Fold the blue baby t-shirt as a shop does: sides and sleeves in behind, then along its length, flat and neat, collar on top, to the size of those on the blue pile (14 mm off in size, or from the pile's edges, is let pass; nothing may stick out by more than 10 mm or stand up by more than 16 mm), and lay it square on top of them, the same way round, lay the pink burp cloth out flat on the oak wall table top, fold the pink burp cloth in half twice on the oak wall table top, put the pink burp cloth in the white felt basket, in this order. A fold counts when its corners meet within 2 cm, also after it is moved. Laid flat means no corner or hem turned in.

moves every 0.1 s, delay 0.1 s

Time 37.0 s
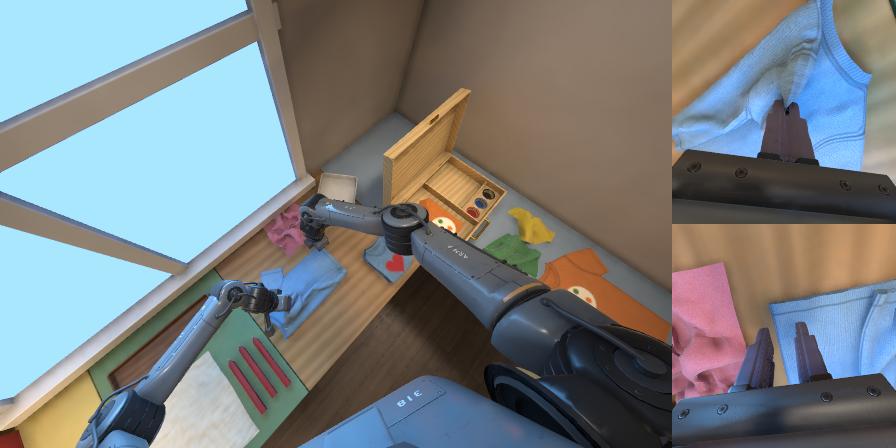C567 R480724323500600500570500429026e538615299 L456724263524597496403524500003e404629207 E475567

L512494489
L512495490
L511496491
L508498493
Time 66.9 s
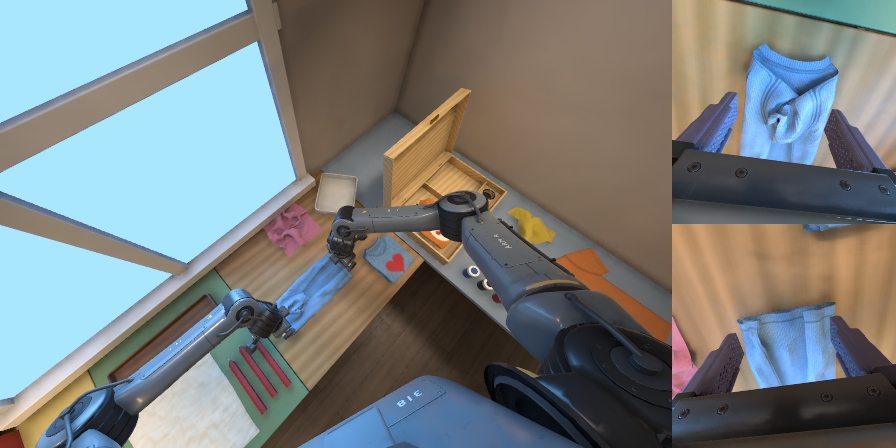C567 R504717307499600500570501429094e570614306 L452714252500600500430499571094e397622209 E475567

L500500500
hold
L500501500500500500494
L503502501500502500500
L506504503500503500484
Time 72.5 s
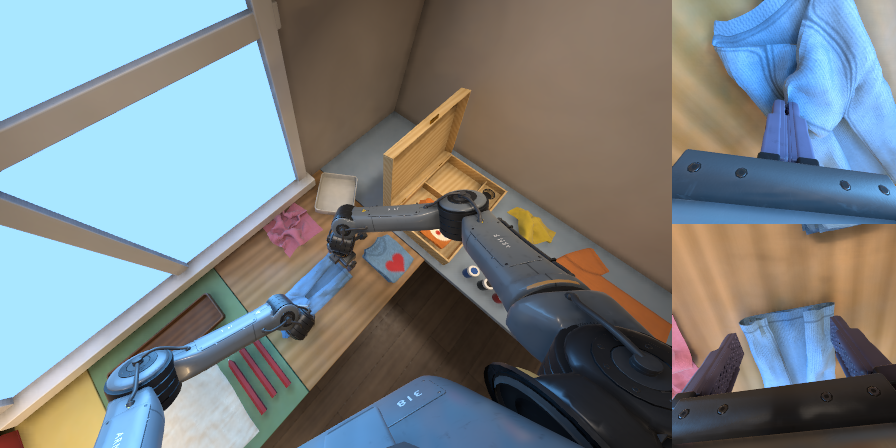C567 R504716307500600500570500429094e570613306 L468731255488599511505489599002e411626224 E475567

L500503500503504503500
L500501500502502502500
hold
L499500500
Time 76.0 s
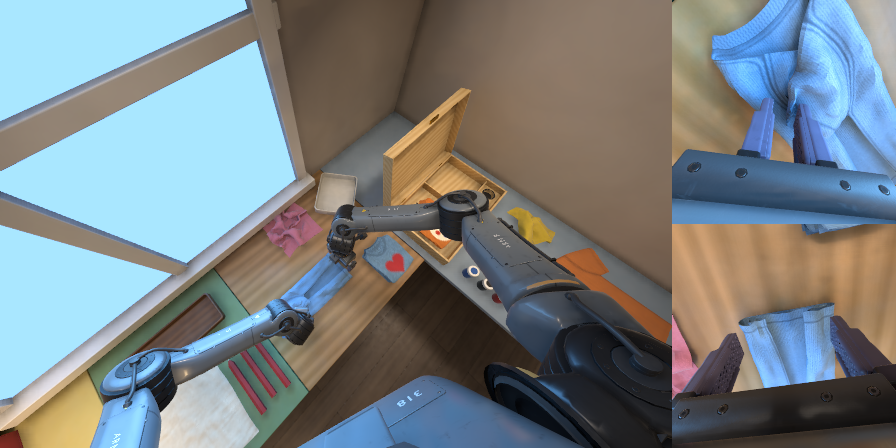C567 R504716307500600500570500429094e570613306 L465729254488598513506488599036e408625223 E475567

L496483499496490495508
L496484498496489495500
L494486499497488495510
L493488499498486496500
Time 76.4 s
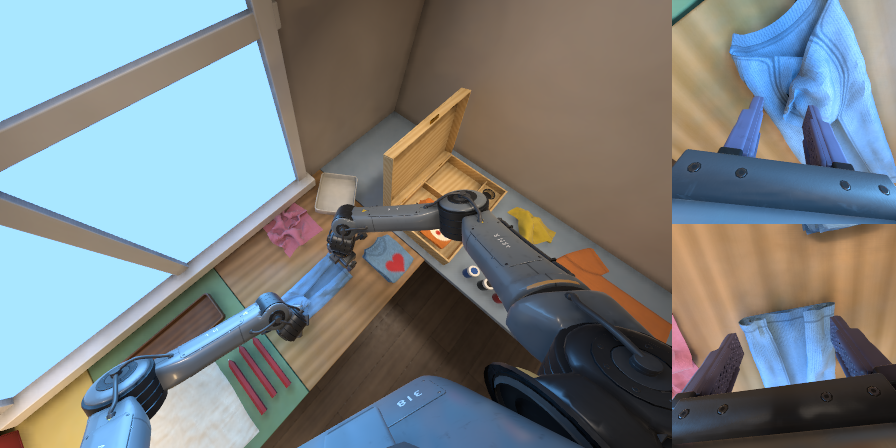C567 R504716307500600500570500429094e570613306 L464723253493600507492493599050e406624220 E475567

L492489499499484498510e492496495
L491490499499483498500
L491490500499483498510
L489491499499483498500
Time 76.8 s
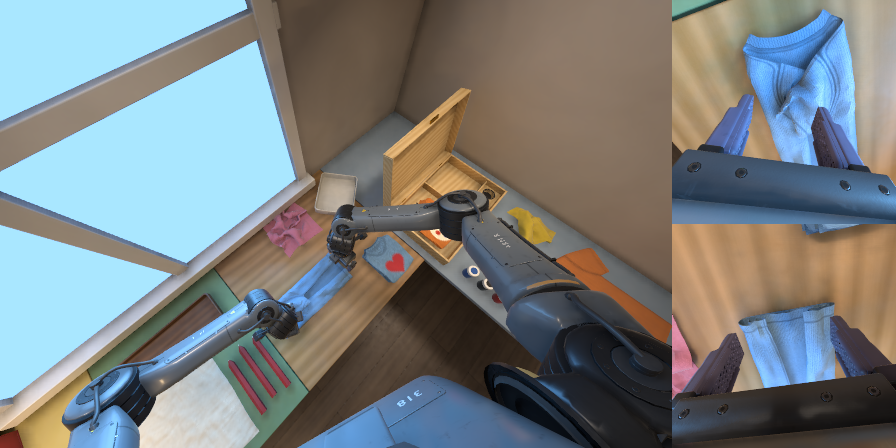C567 R504716307500600500570500429094e570613306 L460717253496600503464496593074e401622216 E475567

L490492499499484498508
L490494499499485499500
L490495500499485499507
L490497500499487498500
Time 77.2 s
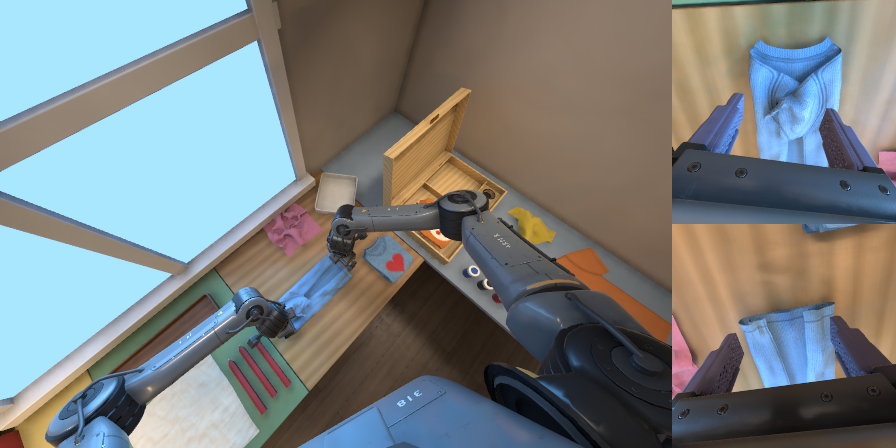C567 R504716307500600500570500429094e570613306 L456715253498600501445497584088e399621213 E475567

L491498500499488498505
L493499500500490499500
L494499500500492500500
hold
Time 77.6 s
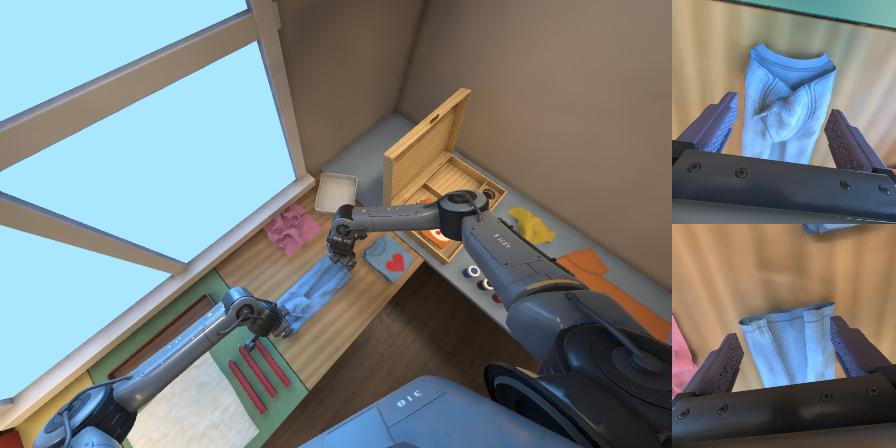C567 R504716307500600500570500429094e570613306 L452714253500600500432499573094e396621210 E475567

hold
hold
B500501497
B500506488
B500512475
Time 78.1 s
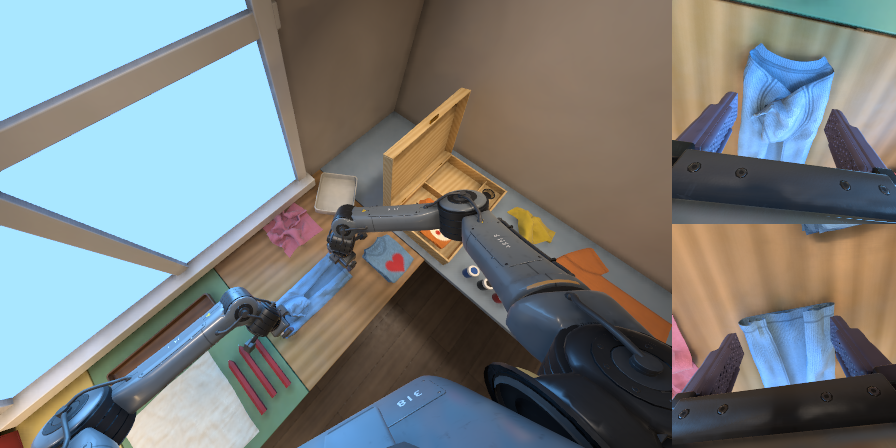C567 R504716307500600500570500429094e570613306 L451714253499600500430499572094e396620210 E475567

B501518462
L499500500 B502524451
B503528442
B503532434
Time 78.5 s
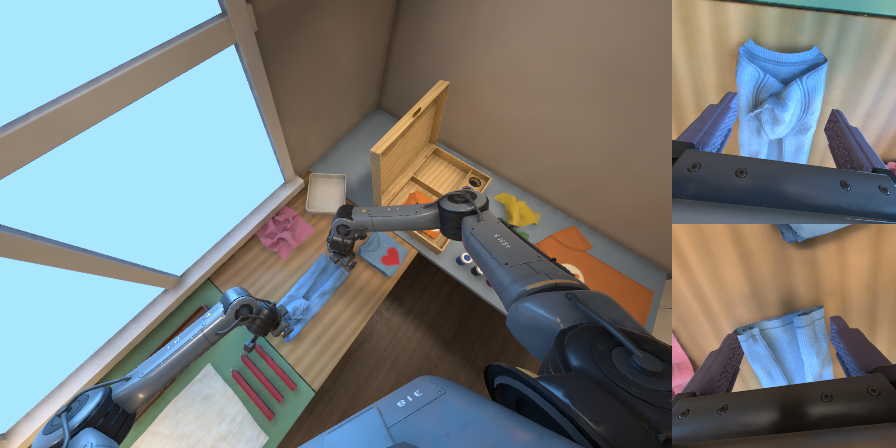C567 R509719300500600500567500425094e576617294 L454717248499600500434499575094e395624210 E475567

B503534429
B503535426
B503535426
B503534429
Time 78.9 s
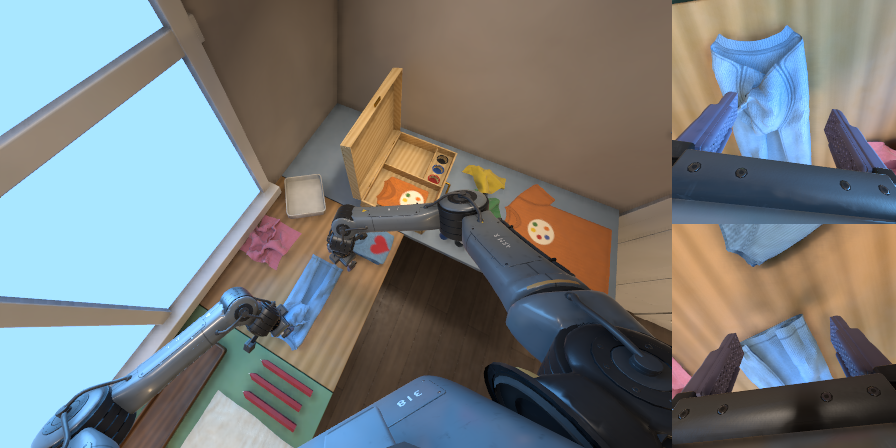C567 R508719305500600500567500426094e574616302 L453716253499600500433499574094e396623212 E475567

B503532433
B503529440
B502525449
B502520459
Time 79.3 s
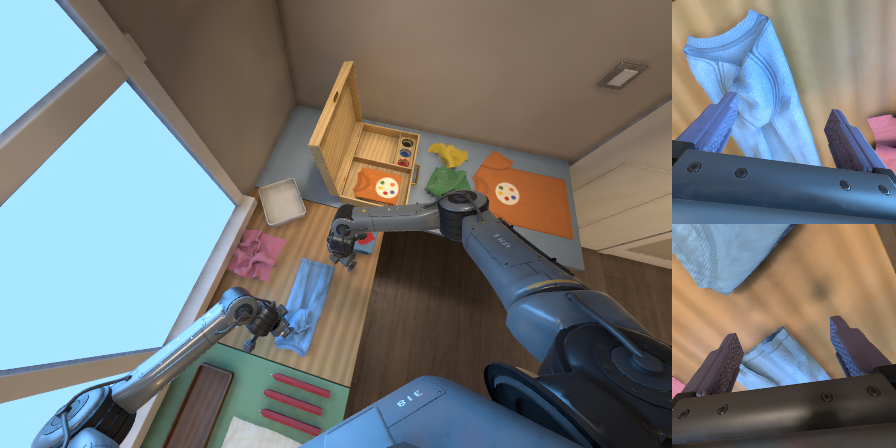C567 R504716304500600500569500427094e570613301 L450713250499600500432499573094e393620208 E475567

B501514471
B500507484
hold
hold
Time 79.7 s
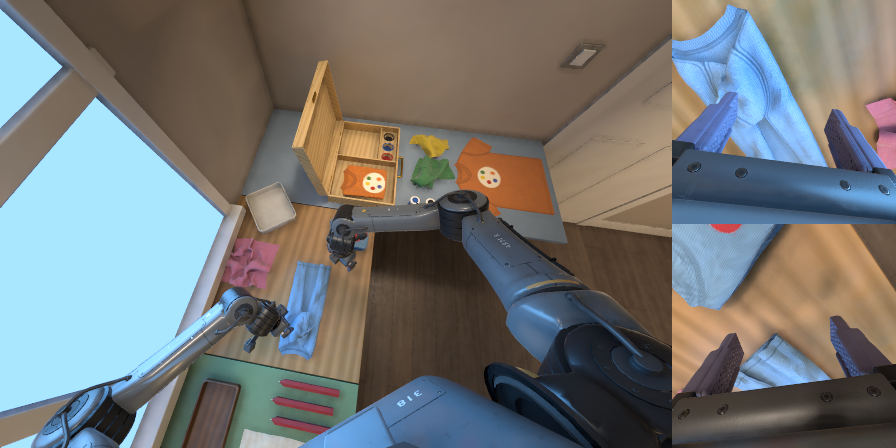C567 R505718304500600500570500429094e571615303 L452715249499600500430499571094e397622206 E475567

hold
hold
hold
hold
R498501499500503500497 L501501506500503500497
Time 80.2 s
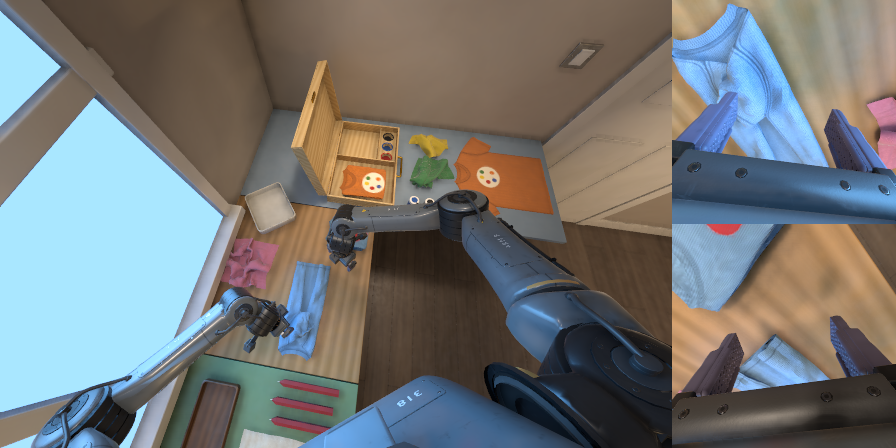C567 R505718304500600500570500429094e571615303 L452715249499600500430499571094e397622206 E475567

R496501499500506501492 L502502512500506499492
R495502499500508501500 L503503518500508499500
R495502498500510501486 L504503521500510499486
R493503497499512501500 L505503523501512499500
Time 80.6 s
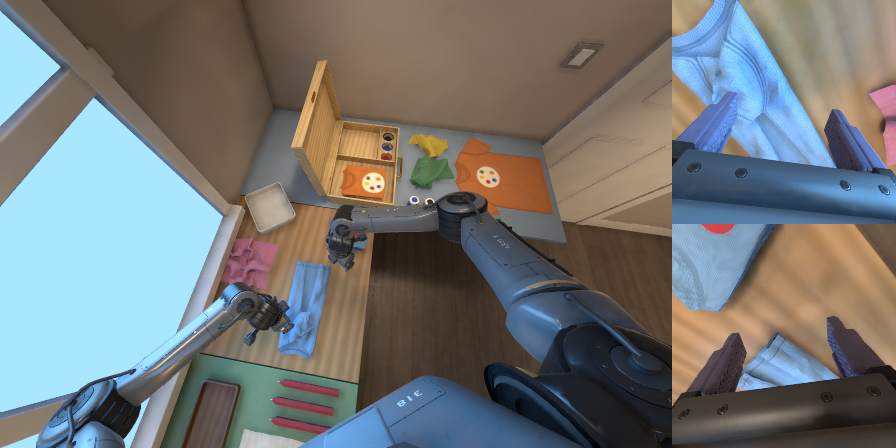C567 R503718303499600500565501424086e570616302 L453716254500600500436500576094e398622209 E475567

R492503498499513501493 L505504525501513499489
R492504497500514501500 L505505527500513499500
R492504498500514501492 L506505529500514498493
R491503497500515502500 L506505530501515498500
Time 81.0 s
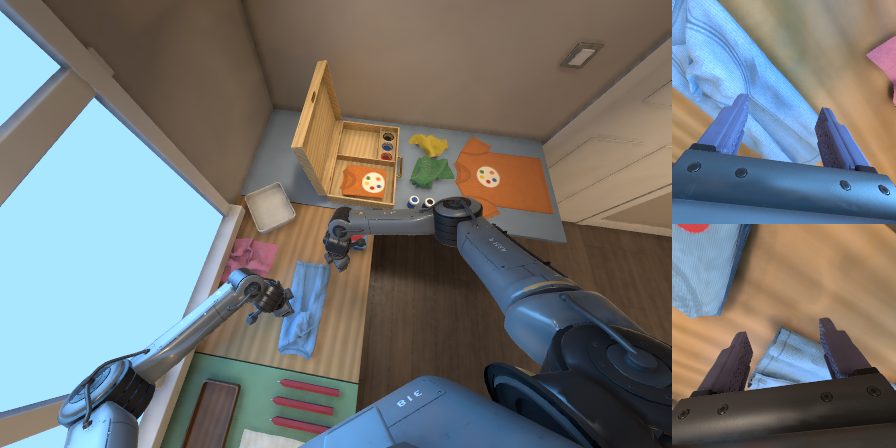C567 R500720302498600500548501412073e569619301 L455718265502600500452501587072e403622217 E475567

R490504497500515502493 L505504531501516499492
R491504497499515501500 L506505531501516499500
R491504498499516501493 L506505531501515498493
R490503497500515502500 L506505531500515498500
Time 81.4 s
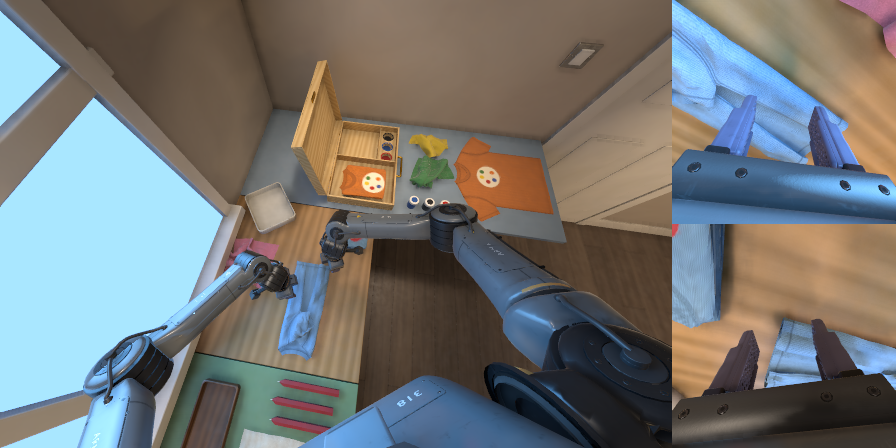C567 R496721301496600500527501404058e567622298 L458720278505600500474501597057e410620227 E475567

R491503497500515502494 L506504529500515499494
R493504498500514501500 L506504528501514499500
R492503498500513501495 L505505526501513499495
R492503497499512501500 L504504524501511499500
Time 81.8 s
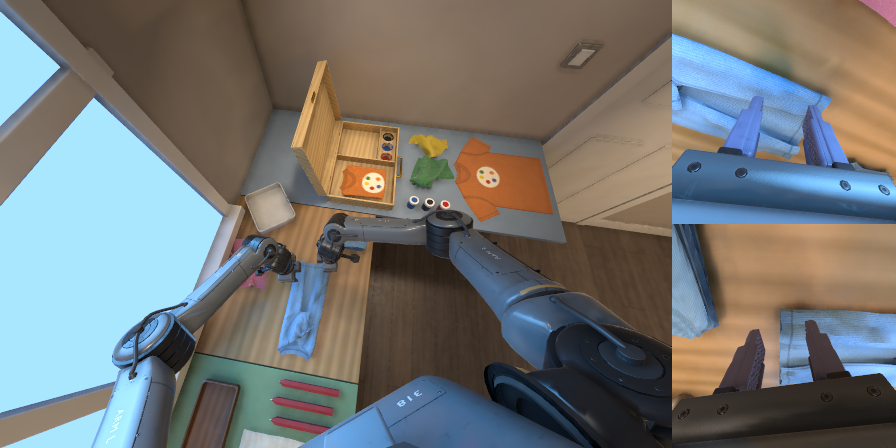C567 R492723300493600501501501400040e565625295 L460723293507600499499501600039e422618239 E475567

R494503498499511501496 L504503521500510499497
R495502498500509501500 L503503517500509499500
R496501499500506501500 L503502514501507500500
R497501499500503501500 L501501508501504500500
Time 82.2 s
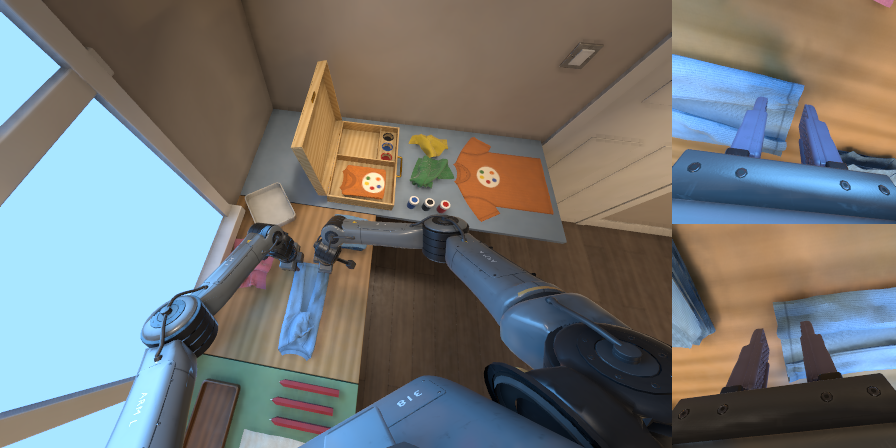C567 R489724299492600501487500401036e564627293 L462724301509600498513500599036e430616245 E475567

hold
hold
L500500499
hold
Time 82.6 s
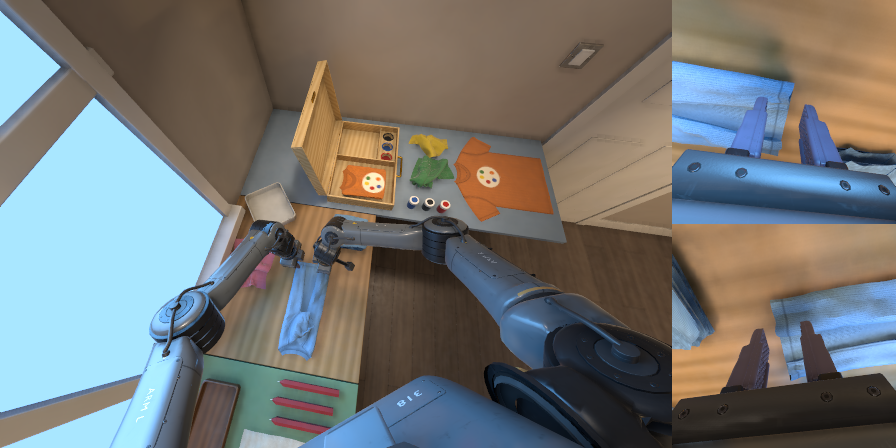C567 R488724299491600501484500401036e564627293 L462724303509600499516500599036e432616246 E475567

R501503500 L500504499
R501507499500500499497 L499508499500500500497
R502510497500500499497 L500510498500500501500
R501512498 L499512498
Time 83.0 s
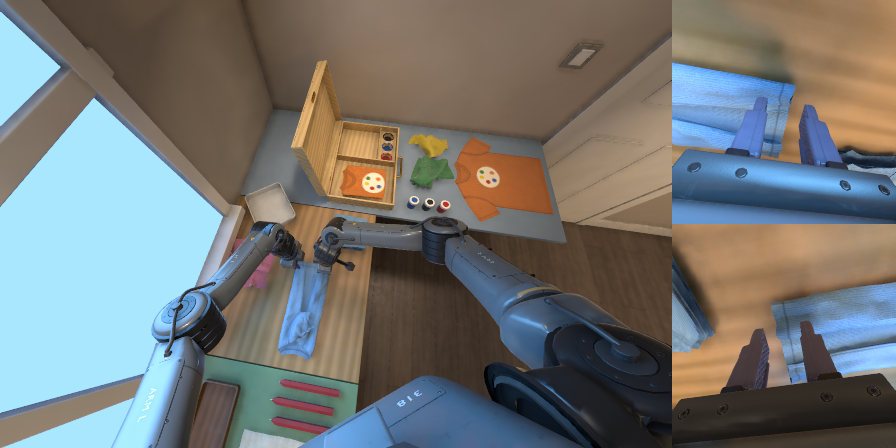C567 R489726298492600501484500401036e563628292 L462726303509600499516500599036e434617246 E475567

R503513498 L499513498
R503514497e497502498 L499513498
R502514497500500499500 L499514498
R501512498500500499497 L499513498500500501497
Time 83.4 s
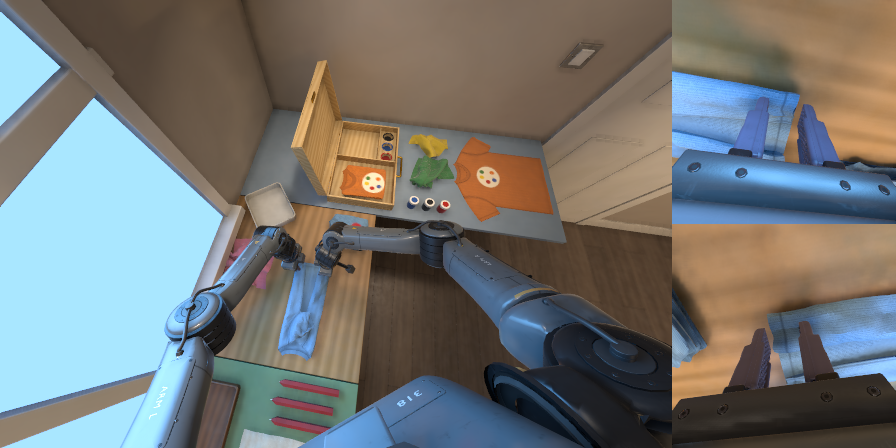C567 R490732297492600501484500401033e563629291 L462731302508600499516500599033e438618246 E475567

R502510498 L499510498
R502508499 L500508499
R501504499 L499505499
hold
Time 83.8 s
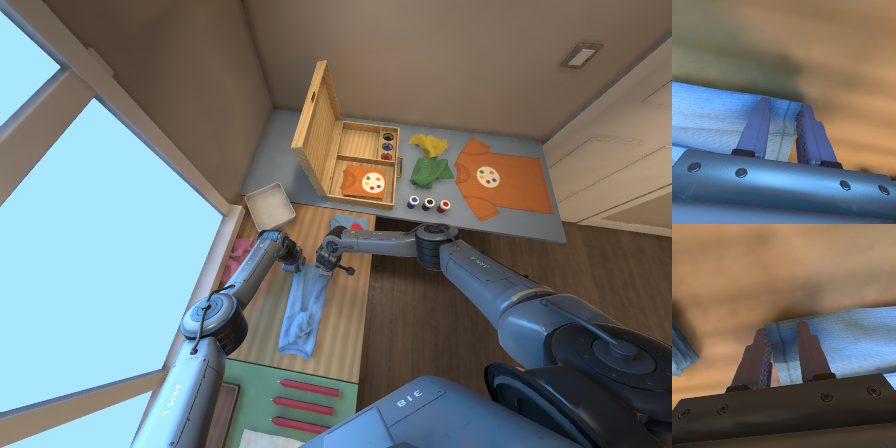C567 R491737297493600501484500401030e561630290 L461737301507600499516500599030e444620246 E475567

hold
hold
hold
hold
R500501500 L500501500
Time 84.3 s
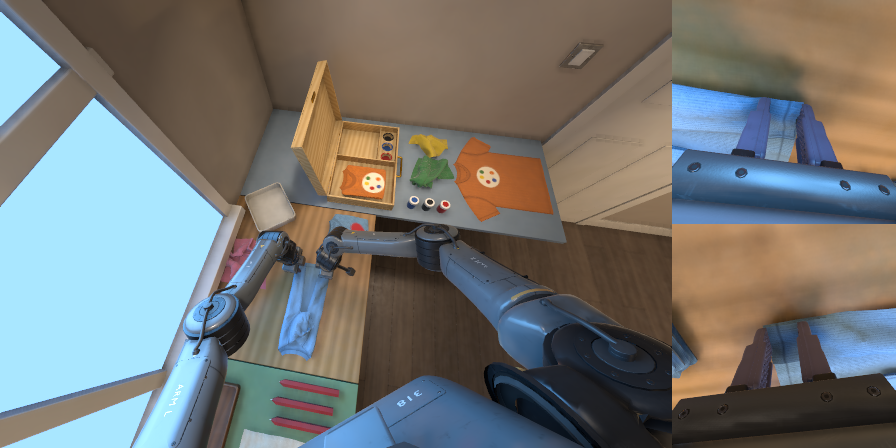C567 R491736296493600501484500401030e561630290 L461737301507600499516500599030e444621246 E475567

R500502500
R500502500 L501502500
hold
R500501500 L501502500
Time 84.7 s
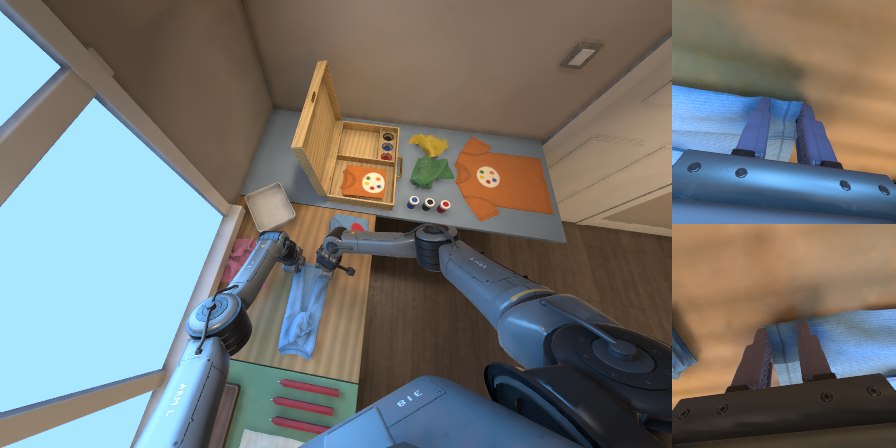C567 R491737297493600501484500401030e561630289 L461737301507600499516500599030e445621246 E475567

L500502500
R500502500 L500502500
R500502500500500500495 L500502500500500500495
R500501499 L500502499
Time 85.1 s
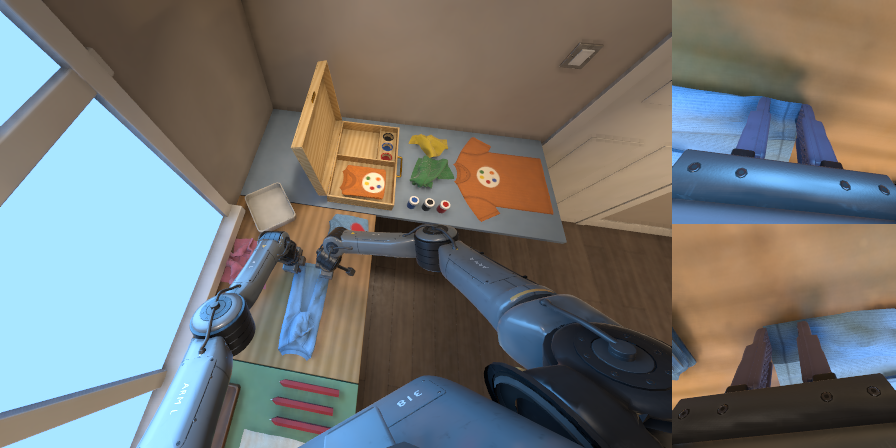C567 R490738297493600501484500401030e561631289 L461738301507600499516500599030e446621246 E475567

R500501498500500500490 L500502498500500500490
L500502497
R500502497500500500493 L500503497500500500493
L500503497
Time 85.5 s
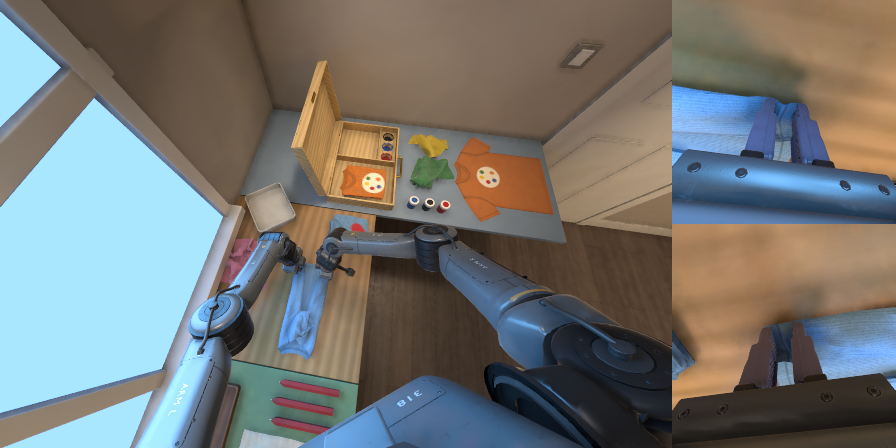C567 R490738296493600501484500401014e561631289 L461738301507600499516500599015e446621246 E475567

R500501497500500500493 L500502497500500501493
R500502496500500500493 L499503496500499501493
R500502496 L499503496
R500502496 L500503495500500500500
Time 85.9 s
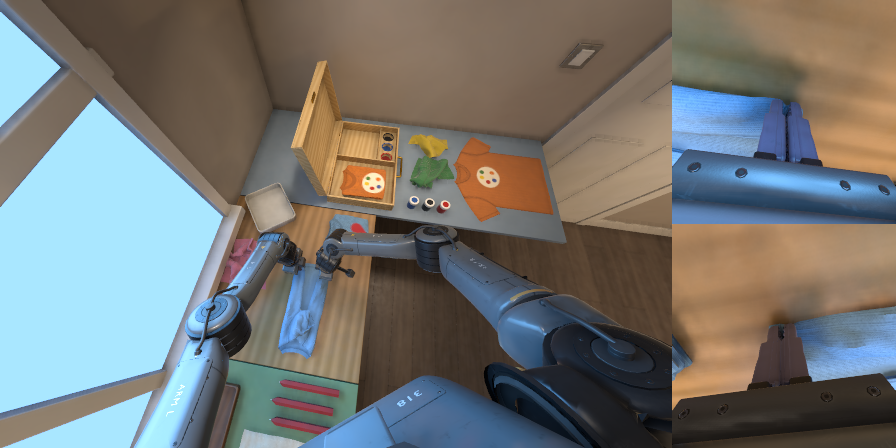C567 R490738295493600502484501401004e561631289 L461738300507600499516500599006e444621245 E475567

R500503495499500499500 L500503495
hold
hold
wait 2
R500492495501500500500 L499493494501500500500
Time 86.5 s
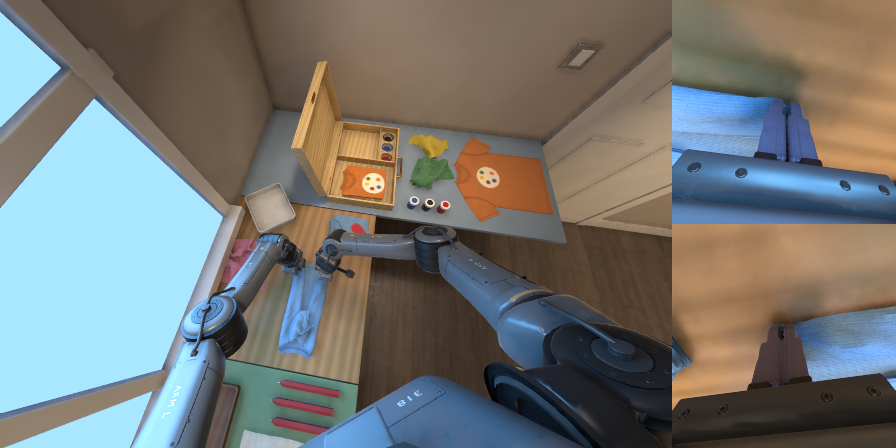C567 R490738295493600502484500401004e560631288 L461738300507600499516500599006e442621244 E475567

R500481494503500500500 L499482493503500499500
R498476494503500499495 L497476494503500499495
R499475495503500499500 L499475494503500499500
R499476492503500499500 L500476492504500499500
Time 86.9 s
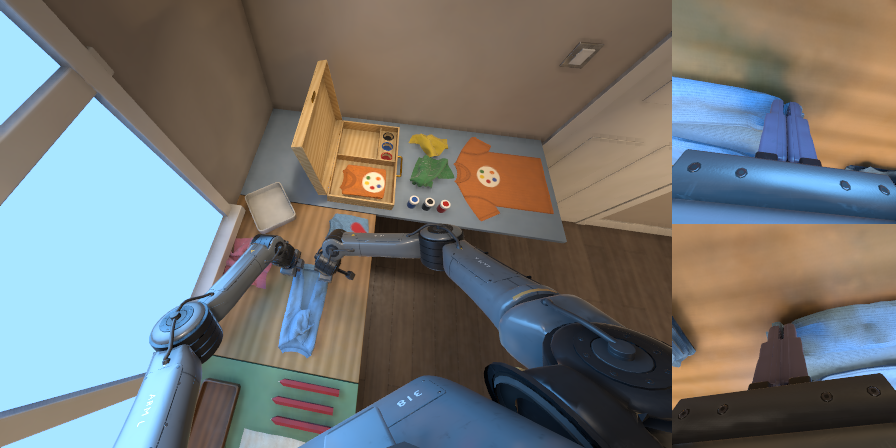C567 R489729293494600505484504401003e564630290 L461730297508600503516496599005e425619240 E475567

R499478488503500499500 L498478488503500500500
R497479486504500499500 L497478486503500500500
R497480486504500499500 L497479485503500499500
R496481482503500499500 L497481482503500499500
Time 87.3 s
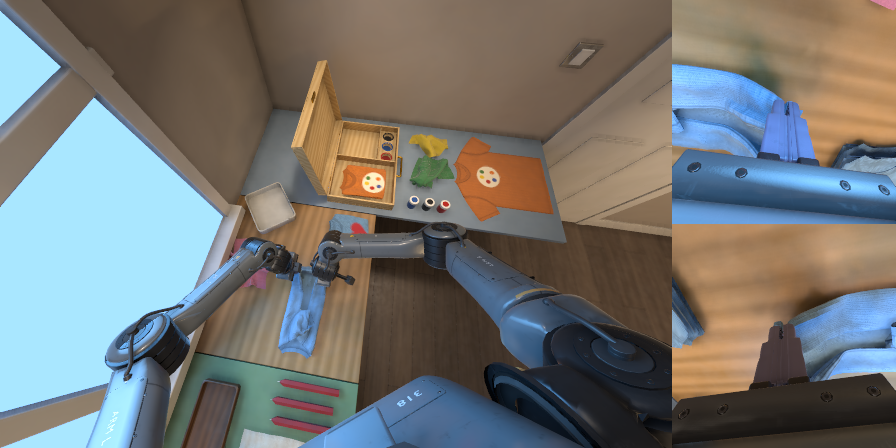C567 R489721289495599510484509402002e565630290 L460721293508599508516491598003e415617235 E475567

R496482480503500499500e491501498 L497482480503500499500
R497484479504500499500e487498501 L497484479503500499500
R496485478504500499500e482495503 L496486478504500499500
R496486477503500499500e478493504 L496487477504500499500
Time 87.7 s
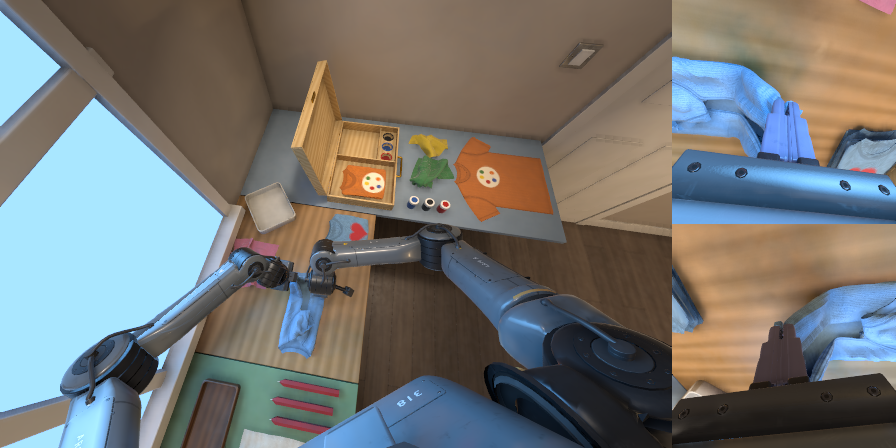C567 R488712279495599516484515402002e559629290 L458712283509599514516485598003e401615224 E475567

R495488475503500499500e473490505 L496488475503500499500
R495491474503501499500e466484507 L496490475503500499500
R495492473503501499500e459476508 L495492474503500500500
R495494473503500499500e455474505 L495495473503500500500
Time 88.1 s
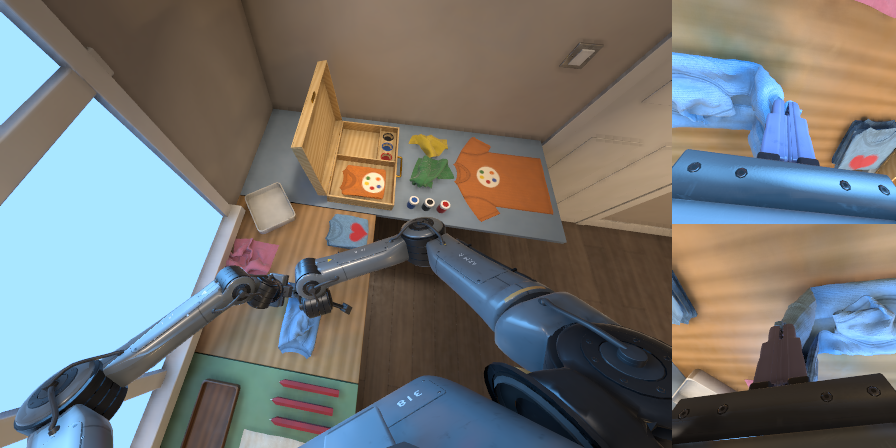C567 R485707267496598521484520403002e545622293 L457707272510598519515480597003e393612213 E475567

R496496476503500499500e457477500 L496497474503500499500
R499498485502501499500e474487497 L498498484502500499500
Re491495498
L501500502
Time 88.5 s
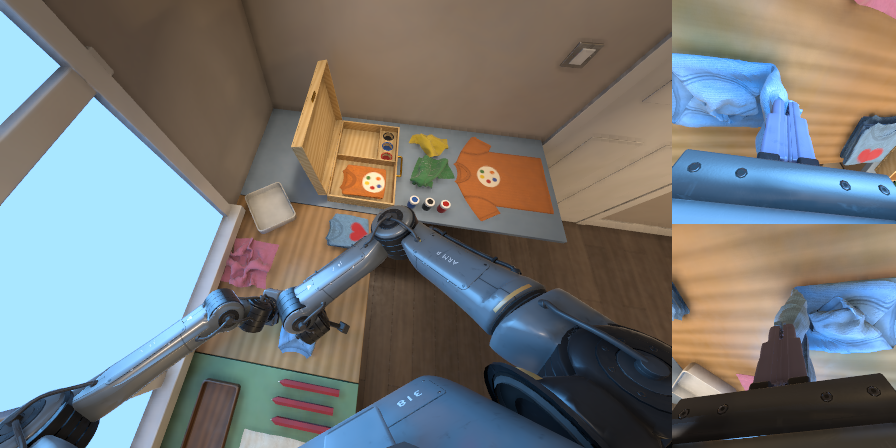C567 R484705259497597525483524404002e533616293 L455705263511597522515476596003e389611206 E475567

hold
hold
hold
hold
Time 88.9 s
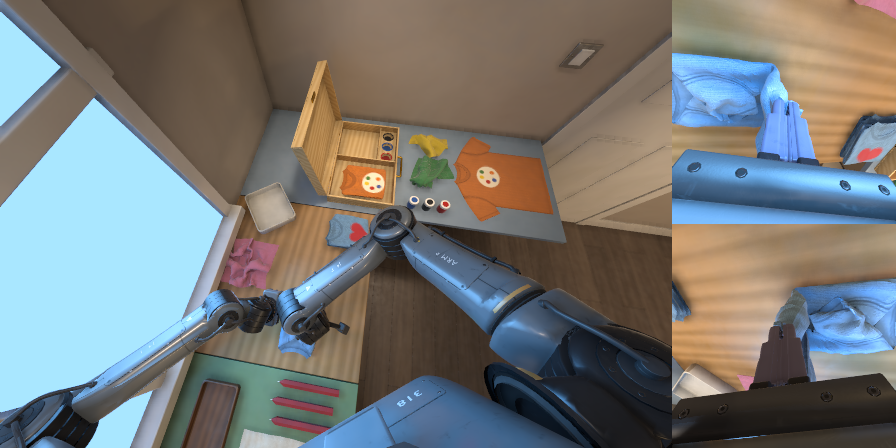C567 R484705259497597525483524404002e533616293 L455705263511597522515476596003e389612206 E475567

R497503486500499501500e487496495 L498503487
R495505473e474492490 L496505473500500499500
R493507467500500501500e469491486 L494508467
R494509471500500501500e474496483 L494509470499500499500
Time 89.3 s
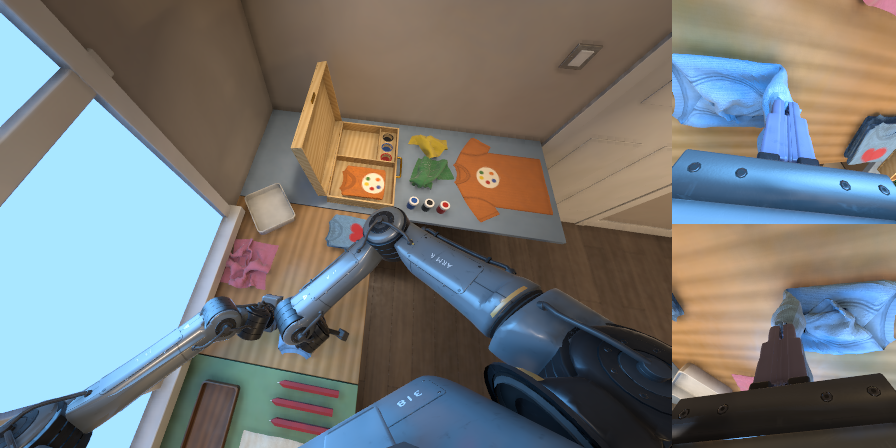C567 R483706253496597525484524404002e528614290 L454707258511597522515476596003e387611202 E475567

R496511474500500501500e484505482 L496511474499500499500
R496512474499500501500e491511482 L496512475499500498500
R496513475499500501500e493511483 L496513476
R496514478500500502500 L496514479
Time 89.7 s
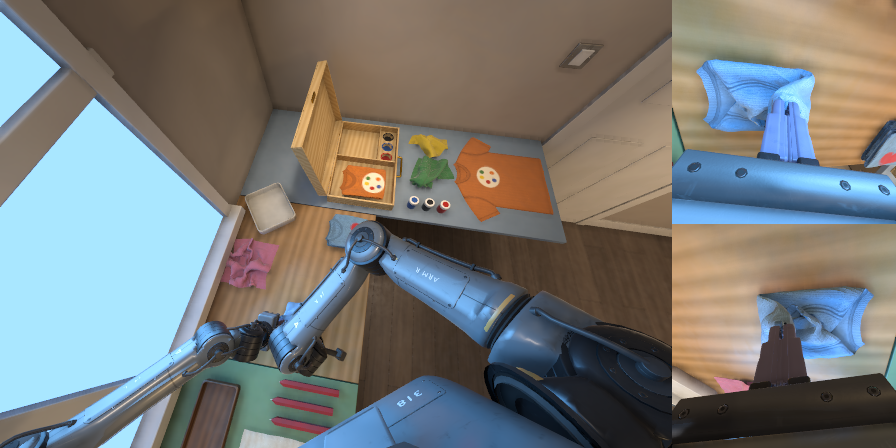C567 R481712240494597524483523404002e519617280 L452712244513597521514478596003e384611190 E475567

R497515481 L497515481500501499500
R497516484499500501500e502514486 L498516483
R497516486499499501500e509518488 L497515486500500499500
R498515489500499501500e511519489 L498515489499500499500
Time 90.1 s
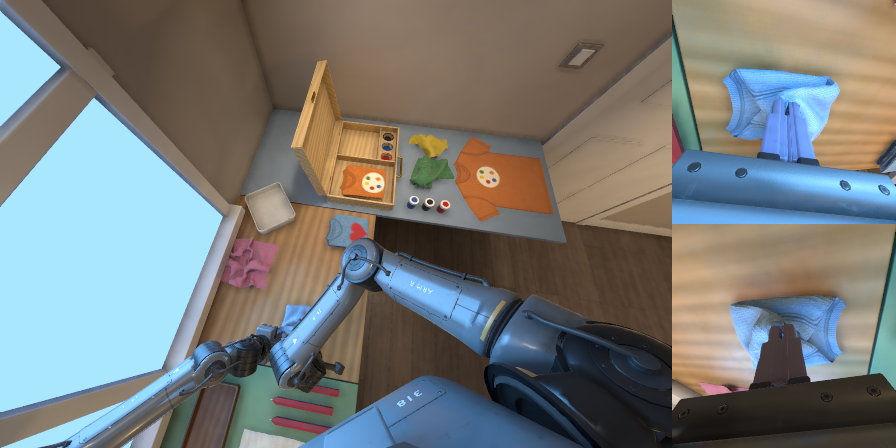C567 R479719231493597523483522404002e519623274 L451719236515597520515478596003e384611185 E475567

R498515490500500502500e511517490 L499515491499500499500
R499515493e512515492 L499515493
R500514495e513513494 L499514495500500499500
R499514496499500501500e512511495 L500513496
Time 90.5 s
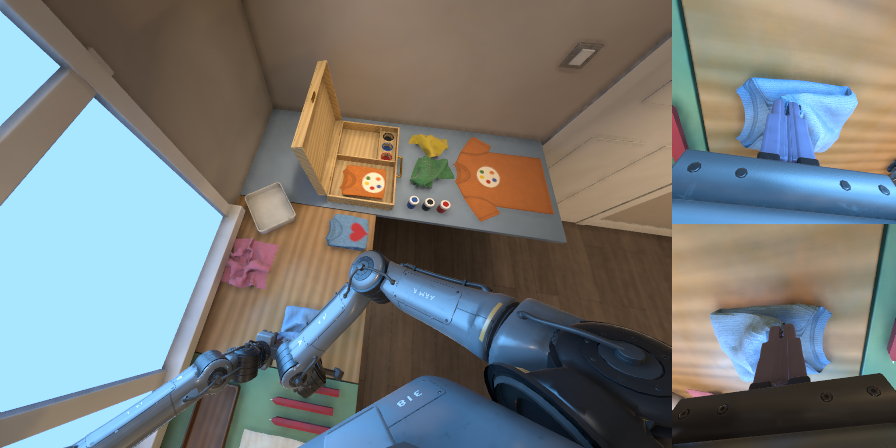C567 R479725228491597523483521404002e524630270 L450725232516597519514479597003e386613184 E475567

R499513498e509508497 L499513498
R500511499500500501500e506506498 L499512499499500500500
R500507500e504503499
R500502500 L500501500
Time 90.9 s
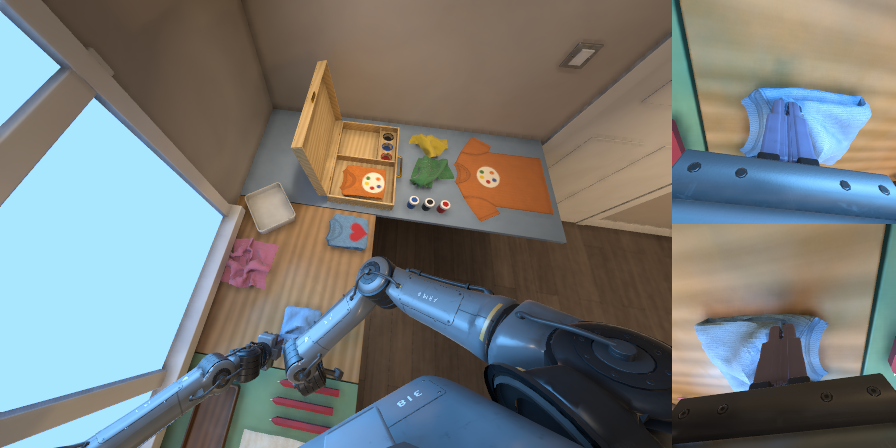C567 R479731227490597523483521404002e527633268 L450731231517597518514479597003e387616185 E475567

L500500500
hold
hold
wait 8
R500500499498500500536 L500500499499500500535
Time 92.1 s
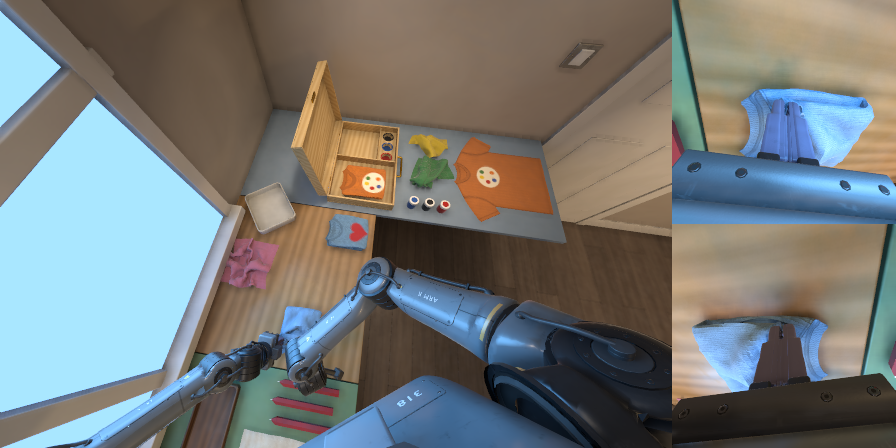C567 R479731227490597523483521404002e527633268 L450731231517597518514479597003e387616185 E475567

R499501497496500500500 L499501497496500501500
R499501497495499500500 L499501497495501501500
R500501496494499501500 L500501496494501501500
R500501495493500501500 L500501494493500502500
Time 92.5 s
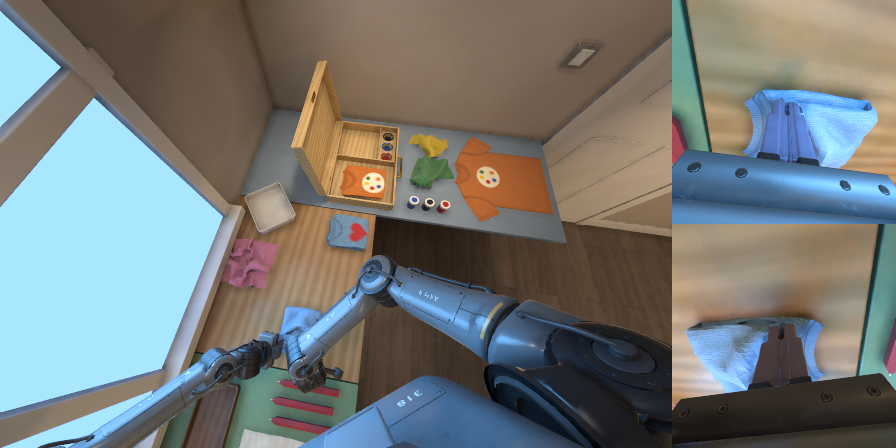C567 R478731226490598518483516403010e528632270 L450731230516598514515484598005e387616186 E475567

R500501495493500500500 L500501495493500502500
R499500496494500500500 L499501496494500502500
R498500497495499501500 L499500497496500502500
L500500498498501501500
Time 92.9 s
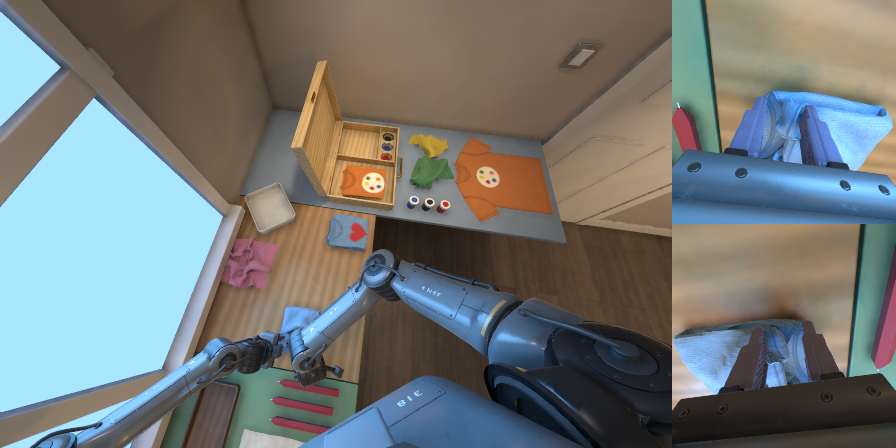C567 R478731223489599508483506402038e530632273 L449731228513599504515494599038e389617190 E475567

R500500500499500500500
L500500500499500500500
L500500500
hold
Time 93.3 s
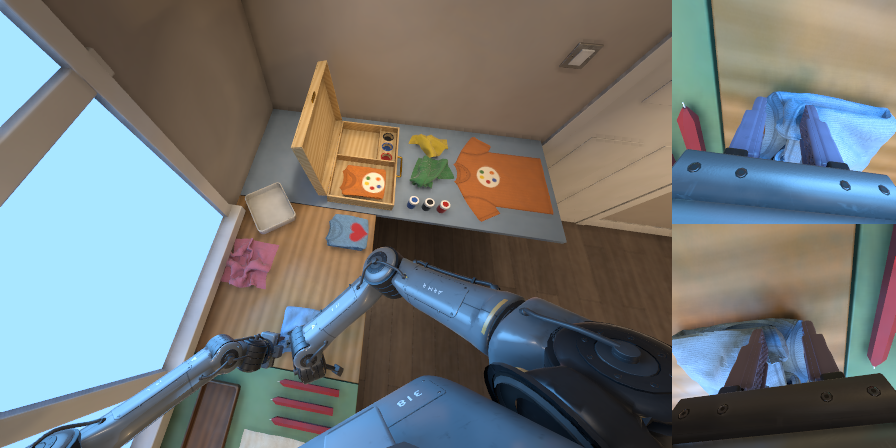C567 R478731223488599505484503401038e531631274 L450731228512599501516497599038e389618191 E475567

hold
hold
R500501498499500500500 L500501498
R500501496 L500501496499500500500
R499501493498500500500 L499501493497500500500
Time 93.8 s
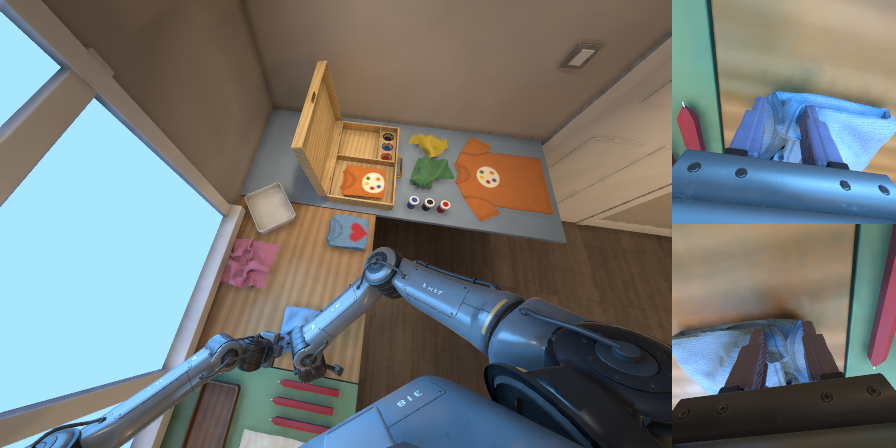C567 R478731223488599505484503401038e531631274 L449732228512599501516497599038e389618191 E475567

R498501492497500501500 L499501493497500500500
R498501492497500501500 L498501493497500501500
R499501492497500500500 L499501491496500501500
R499501492496500501500 L499501492496501501500
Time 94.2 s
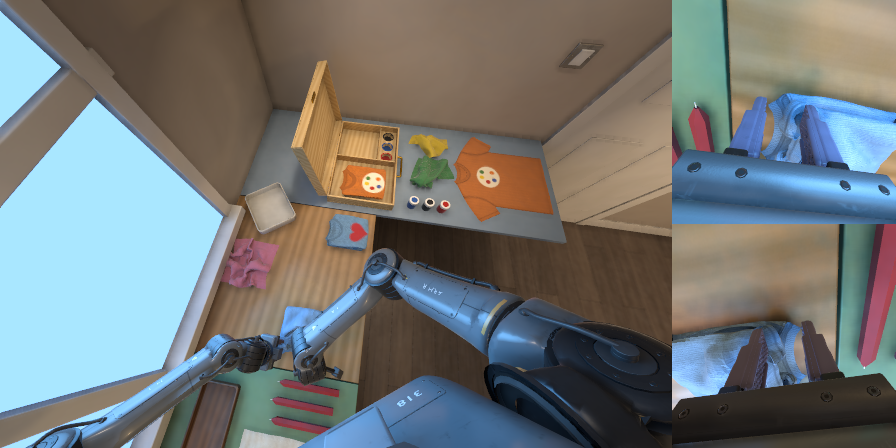C567 R477732219488599500484499401038e531632273 L449732224512599496516502599038e390618192 E475567

R499501493496500501500 L498501493497501500500e500499505
R499501494 L499501494498500500500
R498500495498500500500 L499501494498500501500
R499500496e498498501
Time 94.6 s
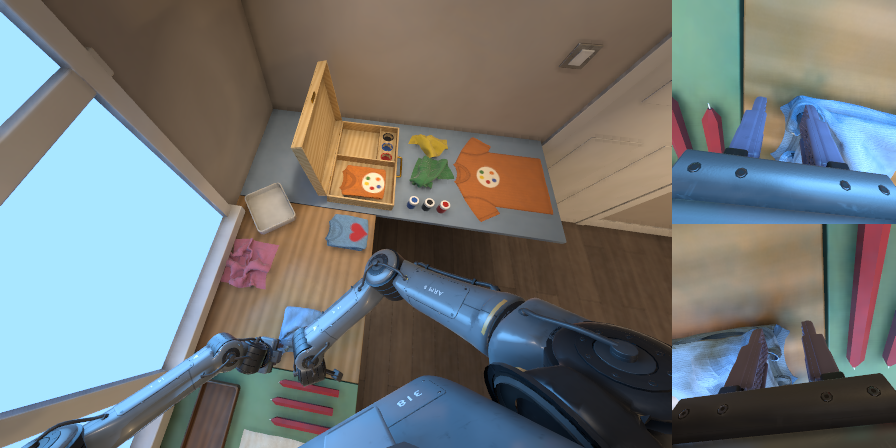C567 R477732216487599496484494401038e531633273 L448732221511599492516506598038e390618193 E475567

L500500500
hold
R500500500
R500499500500500500503 L500499500500500500503
